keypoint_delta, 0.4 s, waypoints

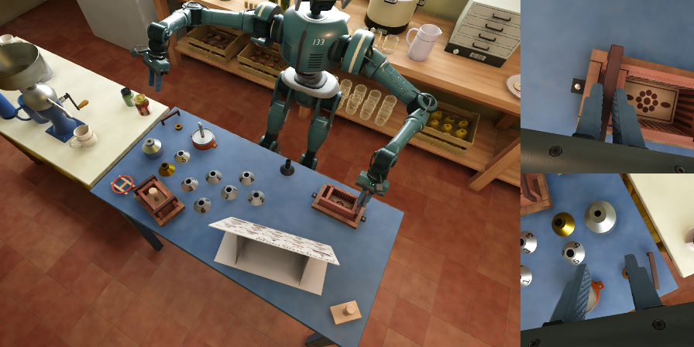R -430 833 950, -28 91 -29, -70 1 72, 37. L 401 1042 523, -21 90 -38, -87 1 50, 12. Base. Camera 1152, 0 85 53, 100 0 0

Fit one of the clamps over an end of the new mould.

R500500500 L501512501512503498492503509 B500500500
